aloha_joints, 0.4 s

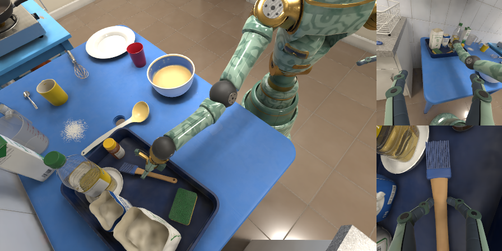R joints 59 26 45 39 -36 -62 155, 455 -574 742, 16 -52 -84, -91 24 -32, 15, tips 0 -12 96, 0 14 96. L joints 67 43 -30 140 -102 68 -58, 342 13 1052, 41 -83 -38, -86 -49 16, 83, tips 0 50 96, 0 -49 97. Torso joints 273. Camera 651 -370 1397, -50 -7 -86, -2 100 -7
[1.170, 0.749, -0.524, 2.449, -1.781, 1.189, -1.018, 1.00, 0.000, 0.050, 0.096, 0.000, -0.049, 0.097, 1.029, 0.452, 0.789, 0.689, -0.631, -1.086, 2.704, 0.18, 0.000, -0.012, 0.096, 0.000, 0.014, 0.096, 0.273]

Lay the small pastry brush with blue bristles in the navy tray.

[1.170, 0.749, -0.524, 2.449, -1.781, 1.188, -1.018, 1.00, 0.000, 0.050, 0.096, 0.000, -0.049, 0.097, 1.029, 0.449, 0.790, 0.698, -0.631, -1.092, 2.700, 0.24, 0.000, -0.015, 0.096, 0.000, 0.018, 0.097, 0.273]
